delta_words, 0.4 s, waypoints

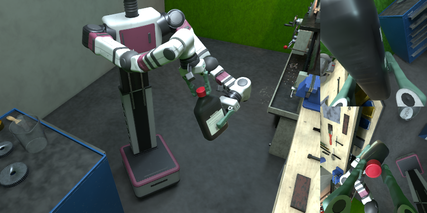R 126 545 729, 34 93 -10, -86 36 36, 37. L 185 697 718, -68 35 -64, -58 28 77, 55. Camera 1789, -3 64 77, 100 5 0

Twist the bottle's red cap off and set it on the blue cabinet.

R left 2 up 1 away 1 tipnear 16 ccw 44 tipleft 5 close 36 L up 2 away 1 tipaway 0 close 9
